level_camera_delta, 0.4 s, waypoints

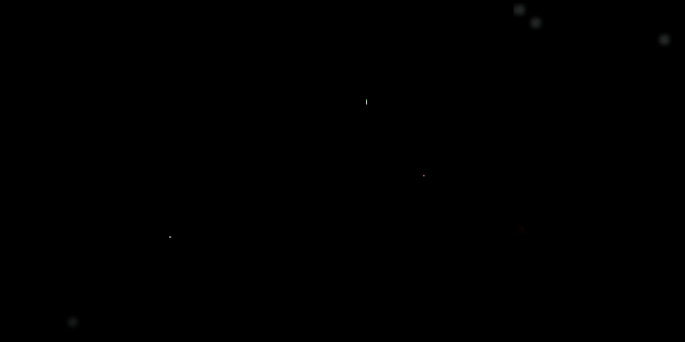R 378 940 742, -33 54 77, 92 0 39, 110. L -304 934 279, -89 42 16, 18 0 98, 69. Camera 2193, 1 91 41, 100 -1 0

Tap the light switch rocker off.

R499501501 L534501502500500500541
